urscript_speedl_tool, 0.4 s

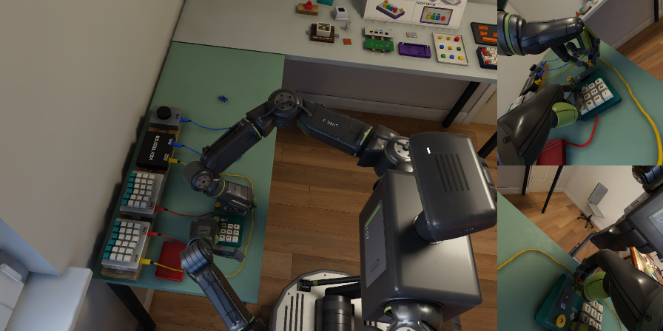R 24 1091 564, 7 100 -2, 100 -7 0, 6, tips 16 36 124, 24 57 125, 6 58 125, -10 43 56, -22 41 51. L -62 1127 470, 1 99 10, -6 10 -99, 0, tips 33 -78 94, 29 -110 121, 6 -40 64, -10 -38 59, -22 -38 55. Base. Camera 1140, 4 84 55, 100 -4 0

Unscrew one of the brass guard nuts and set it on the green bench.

speedl(in_tool([-0.001, 0.002, -0.020, 0.01, 0.00, -0.09]), a=5) # right
rq_move(255) # right
set_thumb([0.001, -0.001, -0.001]) # right
set_index([0.000, -0.001, 0.000]) # right
set_middle([0.000, 0.000, 0.000]) # right
set_ring([0.000, 0.000, 0.000]) # right
set_little([0.000, 0.000, 0.000]) # right
speedl(in_tool([0.001, 0.000, -0.001, 0.00, 0.00, 0.00]), a=5) # left
rq_move(255) # left
set_thumb([0.000, 0.000, 0.000]) # left
set_index([0.000, 0.000, 0.000]) # left
set_middle([0.000, 0.000, 0.000]) # left
set_ring([0.000, 0.000, 0.000]) # left
set_little([0.000, 0.000, 0.000]) # left
set_base([0.000, 0.000, 0.000])
